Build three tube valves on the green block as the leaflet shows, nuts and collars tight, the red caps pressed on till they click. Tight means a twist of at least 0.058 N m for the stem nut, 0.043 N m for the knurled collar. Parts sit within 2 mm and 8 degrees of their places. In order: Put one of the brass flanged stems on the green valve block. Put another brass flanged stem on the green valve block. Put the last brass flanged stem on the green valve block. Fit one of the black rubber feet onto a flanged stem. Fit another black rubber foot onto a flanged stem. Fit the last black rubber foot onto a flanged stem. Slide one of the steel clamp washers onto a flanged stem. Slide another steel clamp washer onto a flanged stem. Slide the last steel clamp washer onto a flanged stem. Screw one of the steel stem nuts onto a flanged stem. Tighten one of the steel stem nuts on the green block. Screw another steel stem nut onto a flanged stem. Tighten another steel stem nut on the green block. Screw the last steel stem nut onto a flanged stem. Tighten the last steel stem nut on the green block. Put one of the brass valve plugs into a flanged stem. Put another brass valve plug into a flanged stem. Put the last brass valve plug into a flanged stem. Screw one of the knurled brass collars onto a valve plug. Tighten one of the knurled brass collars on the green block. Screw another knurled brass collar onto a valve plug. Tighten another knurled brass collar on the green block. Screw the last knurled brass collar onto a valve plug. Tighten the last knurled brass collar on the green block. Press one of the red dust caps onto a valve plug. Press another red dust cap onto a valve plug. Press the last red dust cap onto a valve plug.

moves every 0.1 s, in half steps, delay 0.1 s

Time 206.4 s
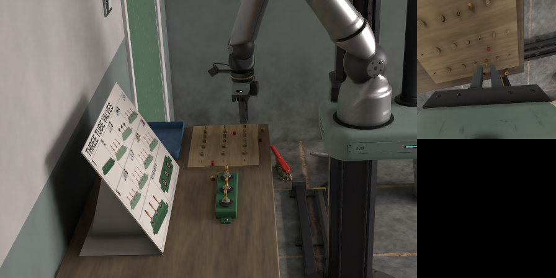C525 R511709728500600500521500598015e541576685

R500504500
R499522498
R499540498
R500536500
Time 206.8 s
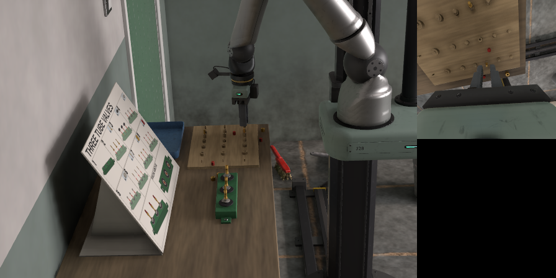C525 R511712728500600500521500598015e539577686

R502522499
R500510500
hold
R500500500
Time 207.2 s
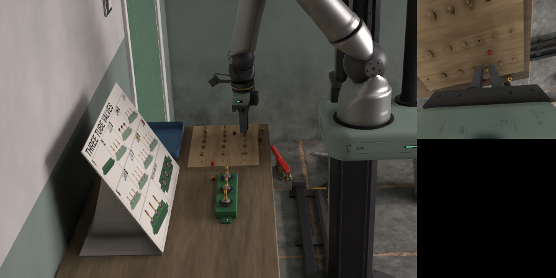C525 R511716728500600500521500598015e535580688

R500500500500500500484
hold
hold
hold
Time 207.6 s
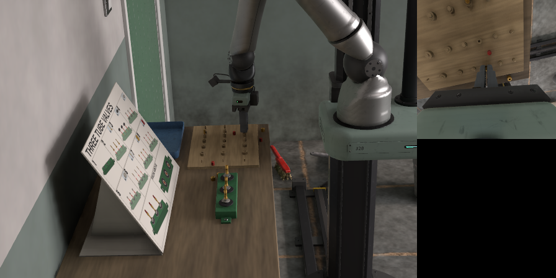C525 R511716728500600500521500598004e535580688

hold
hold
R500468496
R498440485
R492444453
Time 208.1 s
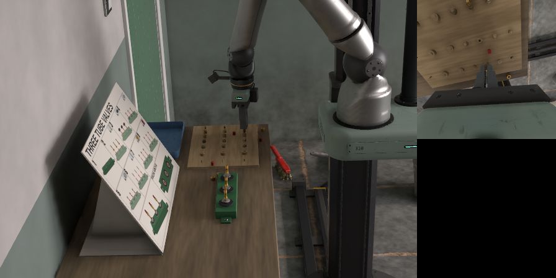C525 R511712727500600500521500598003e537578687

R484464421
R482480403
R483490397
R480494397
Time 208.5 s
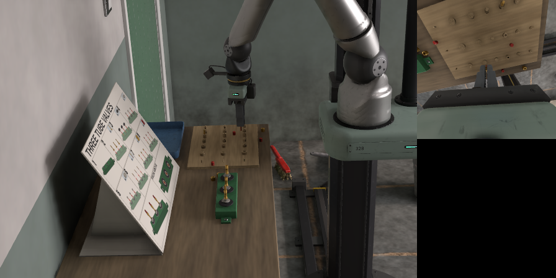C525 R508704709500600501521499598003e548573675

R479494395
R480494397
R482494396e525508446
R480494397e524510447
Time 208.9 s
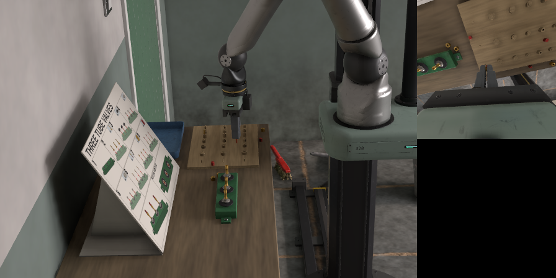C525 R504703686500600501521499598003e554573664

R480494397e522512453
R481494398e521514454
R482494396e518516453
R480494397e516518454
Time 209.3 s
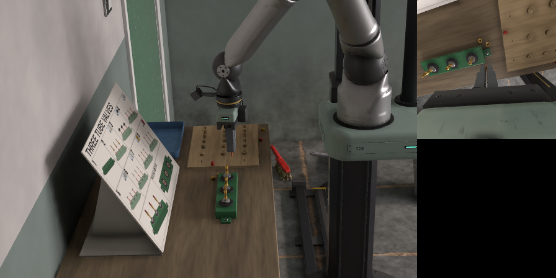C525 R500702663500600501521499598003e560576652

R480494400e513520457
R485496415e511518465
R489496436e507514474
R493498467e503508486
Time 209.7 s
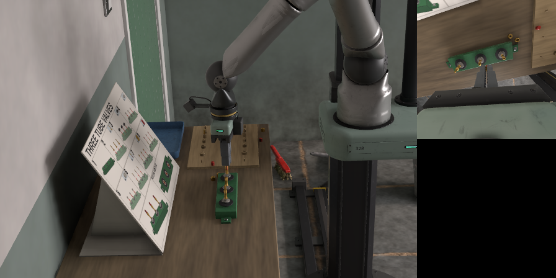C525 R496701642500600501521499598003e563580642

R498500489
hold
R500500500
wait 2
R500508500499500503500
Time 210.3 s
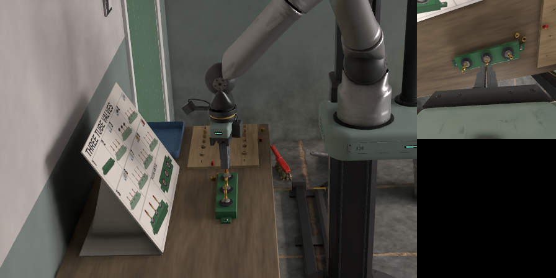C525 R496700640500600500521500598003e563582641

R500518500
R499518503
R498514501
hold
